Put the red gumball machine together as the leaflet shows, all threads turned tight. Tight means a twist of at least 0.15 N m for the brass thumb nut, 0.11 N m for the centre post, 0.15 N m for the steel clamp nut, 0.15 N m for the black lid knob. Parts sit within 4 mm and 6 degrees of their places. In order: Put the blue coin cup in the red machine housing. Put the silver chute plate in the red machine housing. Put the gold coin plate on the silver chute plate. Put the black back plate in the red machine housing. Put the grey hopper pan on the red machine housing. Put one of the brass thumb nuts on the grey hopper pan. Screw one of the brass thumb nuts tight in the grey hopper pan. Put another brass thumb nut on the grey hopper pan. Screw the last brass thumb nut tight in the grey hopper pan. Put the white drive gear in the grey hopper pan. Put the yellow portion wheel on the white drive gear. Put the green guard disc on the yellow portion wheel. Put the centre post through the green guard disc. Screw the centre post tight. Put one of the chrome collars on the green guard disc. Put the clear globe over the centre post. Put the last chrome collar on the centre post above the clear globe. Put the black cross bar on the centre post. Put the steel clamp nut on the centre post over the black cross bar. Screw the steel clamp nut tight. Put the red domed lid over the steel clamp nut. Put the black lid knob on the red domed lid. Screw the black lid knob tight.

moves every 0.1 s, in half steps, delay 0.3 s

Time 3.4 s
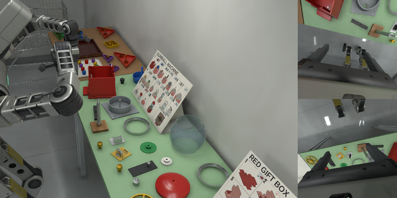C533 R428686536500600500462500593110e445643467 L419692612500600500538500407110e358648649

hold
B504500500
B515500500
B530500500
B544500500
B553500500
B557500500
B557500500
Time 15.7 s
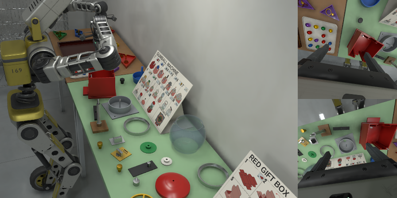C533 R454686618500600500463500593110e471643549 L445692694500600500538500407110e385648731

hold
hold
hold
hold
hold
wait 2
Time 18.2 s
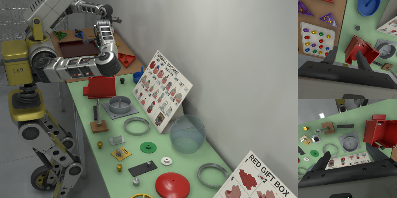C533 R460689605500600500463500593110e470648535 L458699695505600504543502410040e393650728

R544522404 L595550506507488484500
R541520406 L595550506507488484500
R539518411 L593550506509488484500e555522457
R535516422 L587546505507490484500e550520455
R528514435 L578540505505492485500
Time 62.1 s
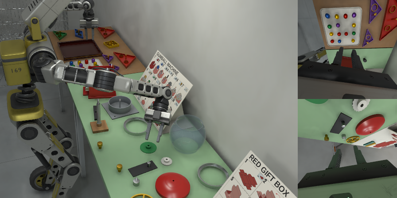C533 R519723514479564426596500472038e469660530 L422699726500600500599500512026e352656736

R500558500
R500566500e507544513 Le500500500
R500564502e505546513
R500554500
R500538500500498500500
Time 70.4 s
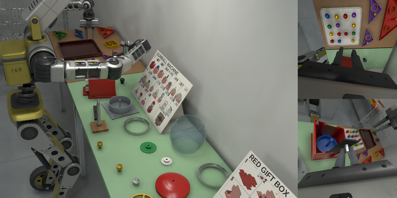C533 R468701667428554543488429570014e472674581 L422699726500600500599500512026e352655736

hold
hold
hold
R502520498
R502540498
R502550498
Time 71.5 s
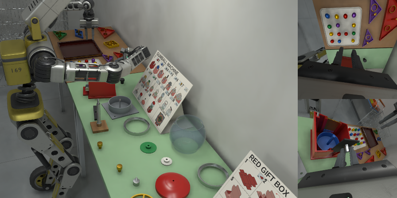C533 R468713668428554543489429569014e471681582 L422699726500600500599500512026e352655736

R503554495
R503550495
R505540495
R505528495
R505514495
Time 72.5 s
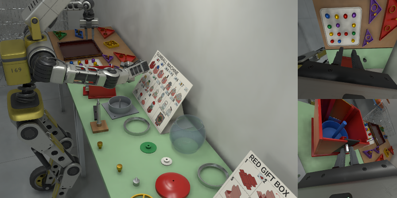C533 R467732668428554543489430570014e467689586 L422699726500600500599500512026e352655736

hold
R500500500500500500511
hold
hold
hold
R504498497
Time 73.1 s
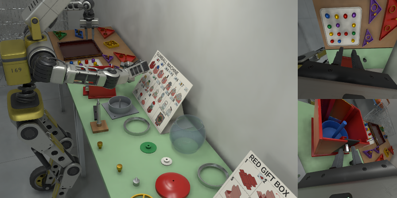C533 R467732668428554543489430570025e467689586 L422699726500600500599500512026e352655736

R512494489
R520490486
R518488488
R513490491
hold
hold
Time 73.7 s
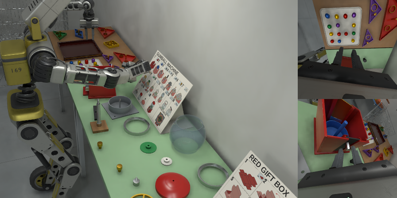C533 R471730666428554543489430570025e468688585 L422699726500600500599500512026e352655736

R500500500
hold
R500496500 L500498500
R500486500e500484502 L500486500e500486500
R500470500e498466502 L500468500e500468500
R500456500e498454502 L500456500e500454500
R500450500e500452500 L500450500e500452500
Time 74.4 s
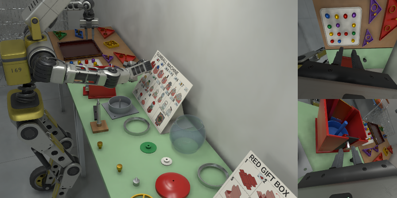C533 R471729665428554543489430570025e468686585 L422698726500600500599500512026e352654736

R500448500e502452498 L500448500e500454500
R500454500e502454500 L500454500e500456500
R500466500e498460502 L500466500e498460500
R500482500e497478505 L500482500e498474498
hold
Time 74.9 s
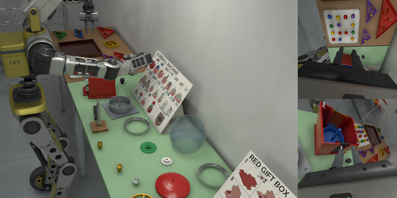C533 R472716665428554543489430570025e468673585 L422685726500600500599500512026e352642736

hold
hold
R500498500
R500500498500500498509
R502502487495500493500 L500500500
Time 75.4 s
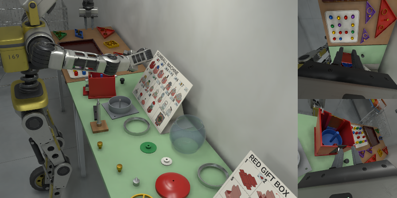C533 R472713665428554543489430570025e468670586 L422682726500600500599500512026e352638736

R504506469491500484500
R506512446484500471500
R508518427478498460500
R511526412472498452500
R512534404470498449500
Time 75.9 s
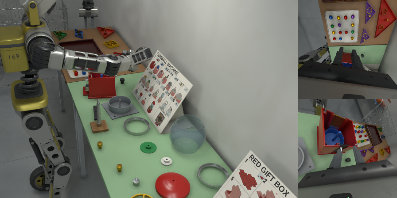C533 R472714660433563539482435574034e471668576 L422682726500600500599500512026e352638736

R511542402469498447500
R513550402469498447500
R512552408470498451500e501466463
R512552416473498454500e500474478
R509554441479498467500e500494488
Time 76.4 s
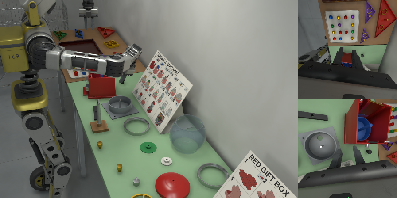C533 R475723635471594517459471586034e475656555 L422682726500600500599500512026e352638736

R504556471489498486500e500514500
R502548489497500495500
R500534498500500498500
R498518500
R500508502
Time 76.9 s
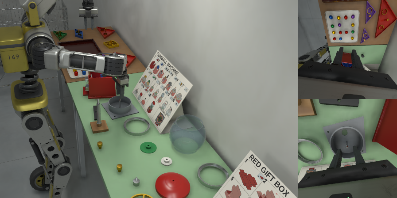C533 R478738619500600500453500588034e475656553 L422682726500600500599500512026e352639736

hold
R500500500
hold
hold
R500516500
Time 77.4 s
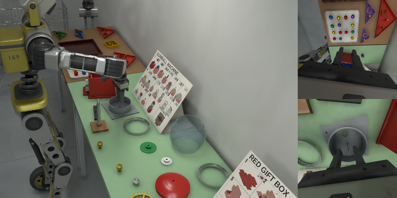C533 R478741619501600500453501588034e475657553 L422682726500600500599500512026e352639736

R498532500500500502500
R498538500
R500538500
R498530500
R500520500
R500510500
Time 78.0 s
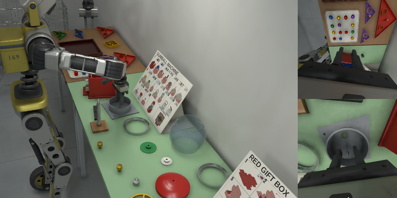C533 R478748619500600500453500588034e474662555 L422682726500600500599500512026e352639736

hold
hold
R500500500500500500466
hold
hold
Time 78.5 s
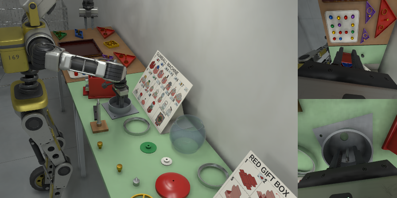C533 R477752619500600500453500588034e474663556 L422682726500600500599500512026e352639736

hold
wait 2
R500482500
R498460502
R495436507
R494420511500502500500
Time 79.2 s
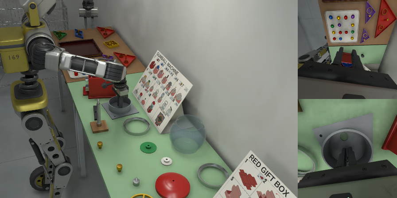C533 R477752619500600500453500588007e474663555 L422682726500600500599500512026e352639736

R491408514500504500500
R489402514500504500500
R487402519500504500500e501446504
R483406526500506500500e500446518
R470424545500510500500
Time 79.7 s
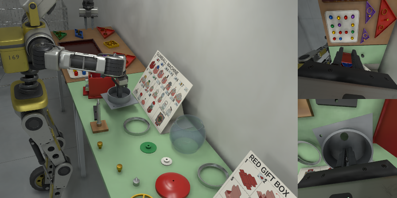C533 R476731622500600500455500589007e475652553 L422682726500600500599500512026e352639736

R457444561498512500500
R450462577500516500500
R445480582500518500500
R443490583500518500500
R445494582502516500500
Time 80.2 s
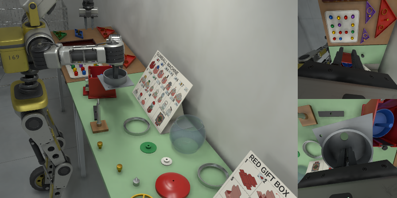C533 R468711634500600499463500593007e475642566 L422682726500600500599500512026e352639736

R448498576502516500500
R452500569502514500500
R462502556500512500500
R472504544500510500500
R484512523
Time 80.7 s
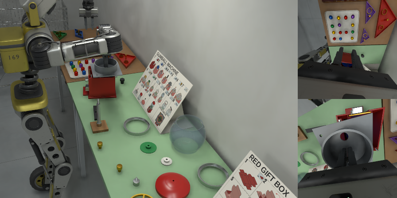C533 R453709655500600500479500598007e469642588 L422682726500600500599500512026e352639736

R493516507
R500512500
hold
hold
R500500500
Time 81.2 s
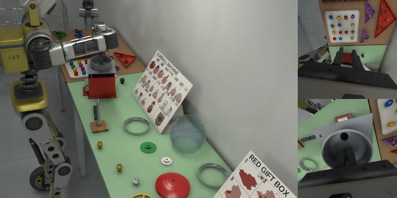C533 R447712663500600500484500599007e466644595 L422682726500600500599500512026e352639736

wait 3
R500500500
R500502500
R500506498
R500508498
R500508500
R500510500
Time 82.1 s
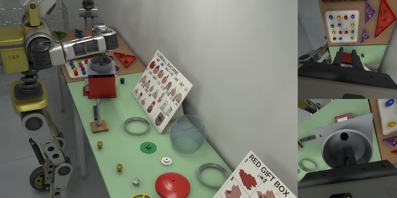C533 R447713663500600500484500599007e466645595 L422682726500600500599500512026e352639736

R500510500
R500510500
R500510500
R500510500
R500508500
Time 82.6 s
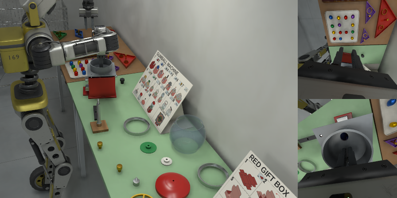C533 R447716663500600500484500599007e466647595 L422682726500600500599500512026e352639736

R498508500
R498508500
R500504500500500500500
hold
hold
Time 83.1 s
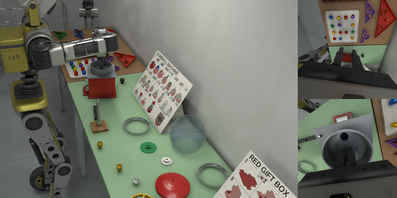C533 R447718663500600500484500599007e466648595 L422682726500600500599500512026e352639736

R498500500
hold
hold
hold
R498498500500500500513
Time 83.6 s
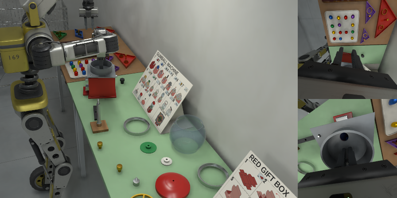C533 R447718663500600500484500599007e466648596 L422682726500600500599500512026e352639736

hold
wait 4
R502502500
hold
hold
R500482500500500500526
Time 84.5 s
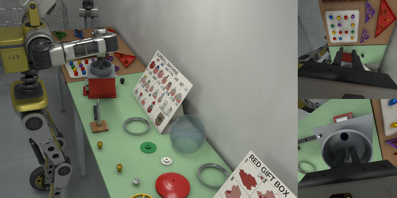C533 R447718663500600500484500599020e466648596 L422682726500600500599500512026e352639736

R500460498
R502434498
R501418496500504500500
R504422481500520500500
R508442460500536500500
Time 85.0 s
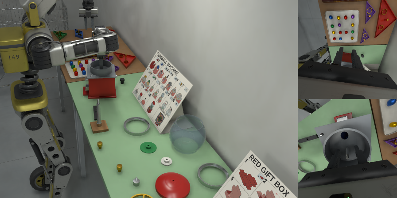C533 R447712663500600500484500599046e466644594 L422682726500600500599500512026e352639736

R513476444500550502500
R514508436500560502500
R513522434500562500500
R515524434500562500500
R515524434500562500500
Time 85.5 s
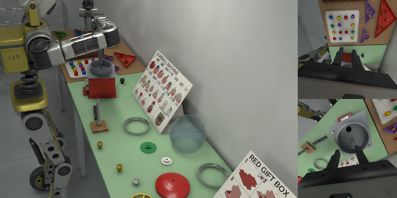C533 R450698654500600500515500599046e470636583 L422682726500600500599500512026e352639736

R513524434500562500500e509496441
R513522434498562500500
R515522434498562500500
R515524434500562500500
R515524434500562500500
